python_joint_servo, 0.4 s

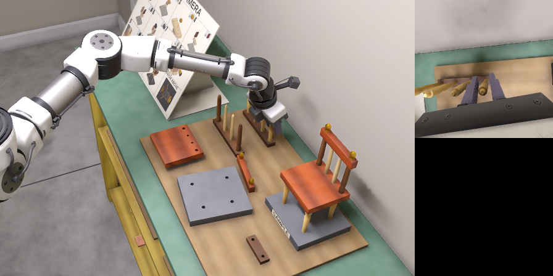R joints -42 98 102 74 -87 -64 -41, 936 74 76, 36 4 -93, 11 -99 0, 25. Torso joints 612. Base. Camera 323 -761 1020, 32 64 -70, 90 -43 2
arm.servo_j([-0.730, 1.712, 1.786, 1.284, -1.524, -1.114, -0.712])
arm.gripper.move(0.025)
torso.move(0.612)
base.move(0.000, 0.000, 0.000)

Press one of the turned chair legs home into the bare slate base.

arm.servo_j([-0.730, 1.712, 1.786, 1.285, -1.523, -1.114, -0.713])
arm.gripper.move(0.000)
